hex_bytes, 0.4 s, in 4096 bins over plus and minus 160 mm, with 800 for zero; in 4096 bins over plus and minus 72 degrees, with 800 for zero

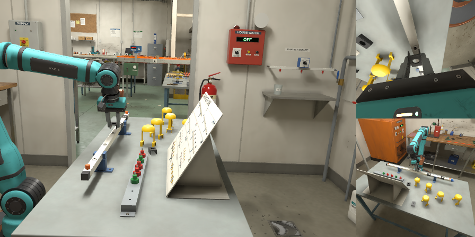R -259 335 1218, 1 95 31, -100 1 1, 28. Camera 446, 1 24 97, 100 -4 0

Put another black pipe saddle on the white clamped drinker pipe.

82780E8227FF8057F7D52
